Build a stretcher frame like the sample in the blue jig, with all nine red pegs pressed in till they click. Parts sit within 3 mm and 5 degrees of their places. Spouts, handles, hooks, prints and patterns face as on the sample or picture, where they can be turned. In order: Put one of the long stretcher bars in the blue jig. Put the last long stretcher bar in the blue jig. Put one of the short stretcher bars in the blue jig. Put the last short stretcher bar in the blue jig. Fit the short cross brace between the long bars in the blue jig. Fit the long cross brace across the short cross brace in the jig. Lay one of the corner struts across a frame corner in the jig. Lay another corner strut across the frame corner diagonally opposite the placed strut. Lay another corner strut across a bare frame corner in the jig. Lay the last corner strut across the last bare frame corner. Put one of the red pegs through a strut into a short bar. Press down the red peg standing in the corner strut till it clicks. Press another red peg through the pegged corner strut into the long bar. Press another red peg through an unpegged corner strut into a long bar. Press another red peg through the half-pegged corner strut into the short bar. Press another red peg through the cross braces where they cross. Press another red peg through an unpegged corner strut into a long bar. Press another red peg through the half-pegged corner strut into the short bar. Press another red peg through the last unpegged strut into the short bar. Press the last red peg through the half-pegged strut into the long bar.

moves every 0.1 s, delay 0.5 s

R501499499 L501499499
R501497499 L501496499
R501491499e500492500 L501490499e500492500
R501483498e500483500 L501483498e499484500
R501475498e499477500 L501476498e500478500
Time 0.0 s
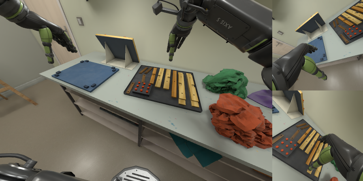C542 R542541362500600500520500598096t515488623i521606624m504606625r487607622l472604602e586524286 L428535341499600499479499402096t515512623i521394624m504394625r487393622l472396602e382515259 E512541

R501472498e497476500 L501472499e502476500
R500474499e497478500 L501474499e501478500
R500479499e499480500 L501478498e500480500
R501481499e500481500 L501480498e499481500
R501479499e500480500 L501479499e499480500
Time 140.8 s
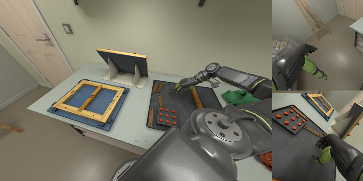C545 R584618357499600501401499517037t515521624i521573626m504573626r487573621l473575609e617553285 L370532212500600500596499471096t515512623i521394624m504394625r487393622l472396602e407523141 E462545

R519504500
R513502500
R508501500
R505500500
hold
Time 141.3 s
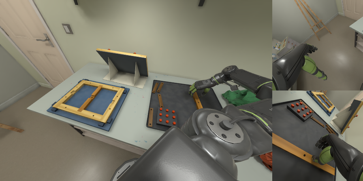C545 R608622356500600500401500516037t515521624i521573626m504573626r487573621l473575609e617555286 L370532212500600500596499471096t515512623i521394624m504394625r487393622l472396602e407523141 E462545

hold
hold
hold
hold
R497500500
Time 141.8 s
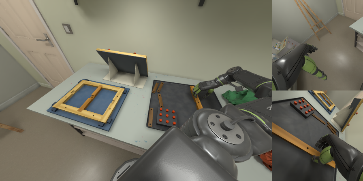C545 R614623356500600500401500516037t515521624i521573626m504573626r487573621l473575609e616556288 L370532212500600499596499471096t515512623i521394624m504394625r487393622l472396602e407523141 E462545

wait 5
R498503501
R498508501
R498515502
R499518501
R499514501
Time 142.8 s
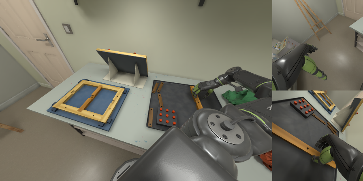C545 R614624356500600500401500516037t515521624i521573626m504573626r487573621l473575609e616556288 L370532212500600499596499471096t515512623i521394624m504394625r487393622l472396602e407523141 E462545

R499509501t500505500i500494500m500494500r500495500l500496500
R499504500
R499501500t500505500i500494500m500494500r500495500
Rt500504500i500493499m500494499r500495500l500496500
Rt500499500i500493500m500499500r500495500l500495500
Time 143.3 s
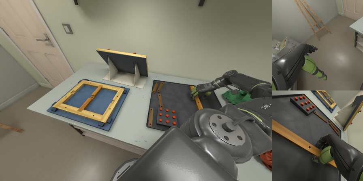C545 R614630356500600500401500516037t515521624i521573626m504573626r487573621l473575609e615558290 L370532212500600499596499471096t515512623i521394624m504394625r487393622l472396602e407523141 E462545

Rt500508498i500495499m500498499r500493500l500492500
Rt501518495i499493497m500497498
Rt502526492i499490496m500494497r501498499
Rr501496499
Ri500488497m500494498l500499500
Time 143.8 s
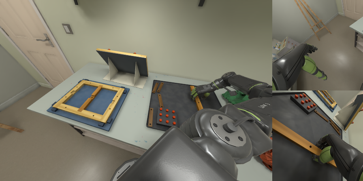C545 R614632356500600500401500516027t515524625i521566626m504566626r487566621l473570610e615559291 L370532212500600500596499471096t515512623i521394624m504394625r487393622l472396602e407523141 E462545

Rr500497499
R499498500r500496499
R499493500499500500500t500522493
R498487500
R494478500499501500500
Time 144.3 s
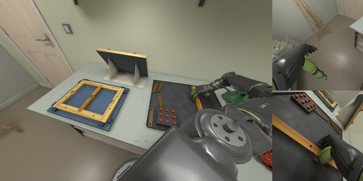C545 R614632356500600500401500516024t516526624i521566625m504565625r488564622l473563609e615559291 L370532212500600499596499471096t515512623i521394624m504394625r487393622l472396602e407523141 E462545

R487471500500503501500
R470473501500507501500
R455479501499511501500
R447484501499513501500
R446487501500513501500
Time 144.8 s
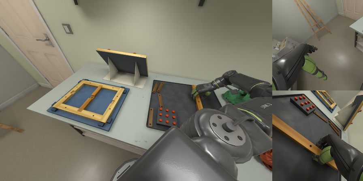C545 R613629356500600499401500516024t517526624i521566626m504565625r487564622l473562609e615558290 L370532212500600499596499471096t515512623i521394624m504394625r487393622l472396602e407523141 E462545

R445490501500513501500
R444494501500514501500t499522493
R444497501500514501500
R444498501500514501500e498490507
R444499501500514501500
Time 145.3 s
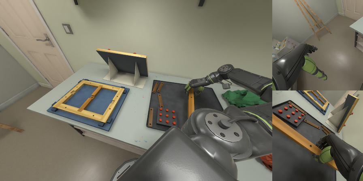C545 R594618356499600499405499532024t517526624i521566626m504565625r487564622l473562609e618553281 L370532212500600499596499471096t515512623i521394624m504394625r487393622l472396602e407523141 E462545

R444499501500514502500
R446499501500513502500
R447499500500513502500
R447500500499513502500t498522494r501495498e490504531
R447500501500513502500e488516534
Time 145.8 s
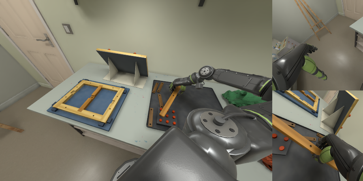C545 R565616357498600499416499555024t516526624i521566626m504565625r487564622l473562609e618547280 L370532212500600499596499471096t515512623i521394624m504394625r487393622l472396602e407523141 E462545

R447499502500514501500
R446499502500515501500
R444498502501515501500t498523493r500497499
R444498502501515502500
R444499501501514502500
